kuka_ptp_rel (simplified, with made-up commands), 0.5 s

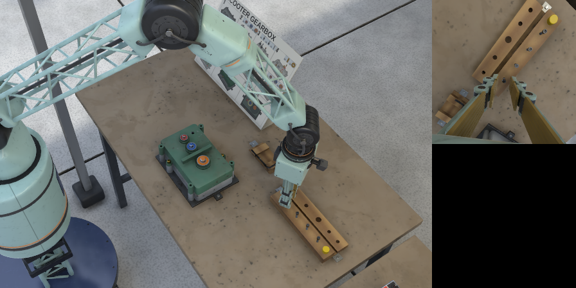R joints 37 49 95 0 36 -157, 692 -506 79, -1 0 -100, -86 -50 0, 29. Torso joints 154. Camera 6 -1146 1547, 33 50 -80, 84 -55 0

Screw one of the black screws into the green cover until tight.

PTP_REL {A1 0.00, A2 0.50, A3 -0.03, A4 0.00, A5 -0.44, A6 0.00}
GRIP(0.1)
